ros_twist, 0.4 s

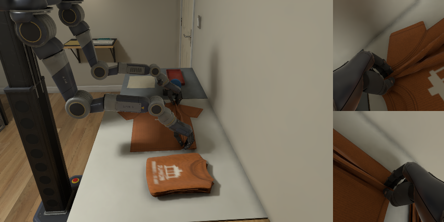R 596 -192 18, 2 -1 -100, 100 -1 2, 1, tips 16 44 122, 20 59 125, 5 59 124, -13 55 122, -28 57 109. L 599 227 19, 2 0 -100, -100 1 -2, 1, tips 17 -43 122, 23 -60 126, 5 -59 124, -13 -55 122, -27 -56 109. Base. Camera 462 -1072 661, 6 88 -47, 100 -7 0

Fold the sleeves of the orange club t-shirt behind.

right_twist: {linear: {x: -0.036, y: -0.003, z: 0.053}, angular: {x: 0.00, y: 0.04, z: 0.00}}
right_gripper: {position: 0.000}
right_thumb: {thumb_x: 0.000, thumb_y: 0.000, thumb_z: 0.000}
right_index: {index_x: 0.000, index_y: 0.000, index_z: 0.000}
right_middle: {middle_x: 0.000, middle_y: 0.000, middle_z: 0.000}
right_ring: {ring_x: 0.000, ring_y: 0.000, ring_z: 0.000}
right_little: {little_x: 0.000, little_y: 0.000, little_z: 0.000}
left_twist: {linear: {x: -0.036, y: 0.002, z: 0.052}, angular: {x: 0.01, y: 0.04, z: 0.00}}
left_gripper: {position: 0.000}
left_thumb: {thumb_x: 0.000, thumb_y: 0.000, thumb_z: 0.000}
left_index: {index_x: 0.000, index_y: 0.000, index_z: 0.000}
left_middle: {middle_x: 0.000, middle_y: 0.000, middle_z: 0.000}
left_ring: {ring_x: 0.000, ring_y: 0.000, ring_z: 0.000}
left_little: {little_x: 0.000, little_y: 0.000, little_z: 0.000}
cmd_vel: {linear: {x: 0.000, y: 0.000}, angular: {z: 0.000}}
